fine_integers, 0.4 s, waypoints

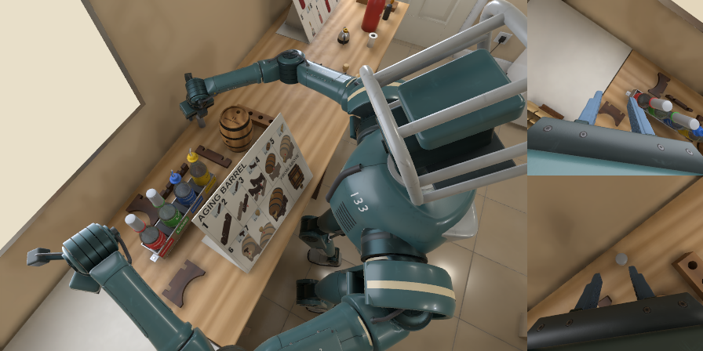R 623 -387 915, 29 -30 -91, -73 -68 0, 48. L 646 223 1127, 42 1 -91, -2 -100 -2, 45. Base. Camera 265 305 1766, 8 -47 -88, -99 -12 -3
62344,-38714,91482,26734,-11616,5875,4818,64615,22299,112703,-30532,296,-6704,4477,0,0,0

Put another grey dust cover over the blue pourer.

62288,-40702,89452,26643,-11707,5969,4818,64625,22318,112674,-30532,296,-6701,4477,12,-18,-4
